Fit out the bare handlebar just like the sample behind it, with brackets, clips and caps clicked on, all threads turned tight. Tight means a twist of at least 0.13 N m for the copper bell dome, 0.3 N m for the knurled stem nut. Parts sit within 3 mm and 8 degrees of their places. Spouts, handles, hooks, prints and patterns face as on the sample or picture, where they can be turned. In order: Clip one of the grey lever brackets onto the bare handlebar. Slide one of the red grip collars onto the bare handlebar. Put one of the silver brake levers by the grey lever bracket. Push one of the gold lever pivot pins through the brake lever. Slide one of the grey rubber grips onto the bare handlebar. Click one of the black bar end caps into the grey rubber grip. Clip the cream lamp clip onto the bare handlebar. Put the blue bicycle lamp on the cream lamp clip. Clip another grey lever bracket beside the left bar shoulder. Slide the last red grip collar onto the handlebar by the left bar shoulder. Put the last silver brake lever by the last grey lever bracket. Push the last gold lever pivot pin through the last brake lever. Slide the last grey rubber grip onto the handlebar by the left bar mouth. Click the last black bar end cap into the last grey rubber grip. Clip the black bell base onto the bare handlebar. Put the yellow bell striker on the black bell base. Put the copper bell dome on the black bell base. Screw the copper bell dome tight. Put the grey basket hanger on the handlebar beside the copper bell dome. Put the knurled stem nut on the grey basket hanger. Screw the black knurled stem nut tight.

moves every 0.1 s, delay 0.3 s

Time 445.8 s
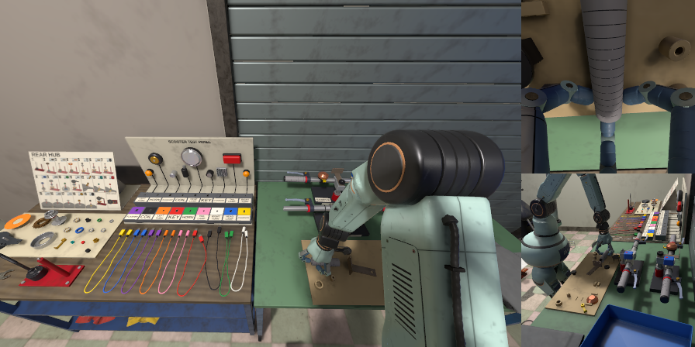C539 R551681333494600501443498418031t500475632i521512633m481510632e553537301

hold
Rt500498500i501501500m496502501
Rm497502501
R501500500t500501500
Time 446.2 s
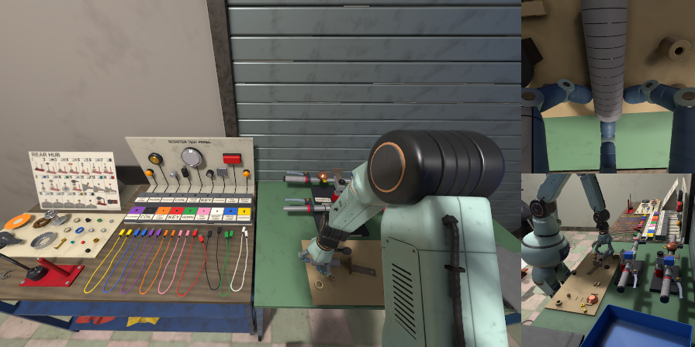C539 R551681333494600501443498418036t500472633i524514633m480511631e553537301

R505501500
R510502500
R511502500
R509501499m499501500
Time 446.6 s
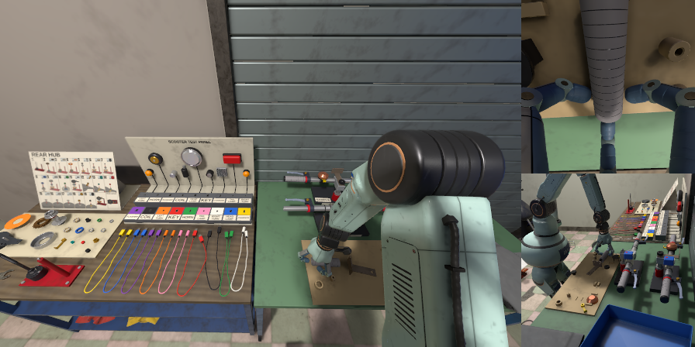C539 R552681333494600501443498418041t500471633i525515633m476513632e553537301

R506500499
R505500500
hold
R501500500
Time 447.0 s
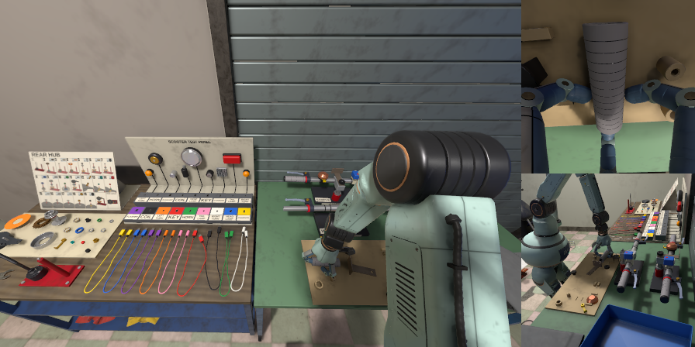C539 R556682333494600501443498418041t500471633i525515633m476514632e555538302

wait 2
Rt500502499i498499499m501499499
Rt500503499i497498498m503498499
Rt500501500i499499500m501500500
Rt500502500i498499500m502499500
Ri498499500
hold
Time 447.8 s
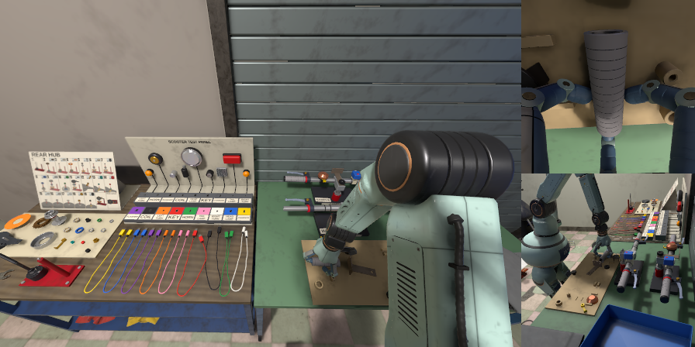C539 R557682333494600501443498418039t500473632i524514632m476514632e556538302

R500498500t500502499i498498499m502499499
R500494500
R500489500
R500485500m501499500
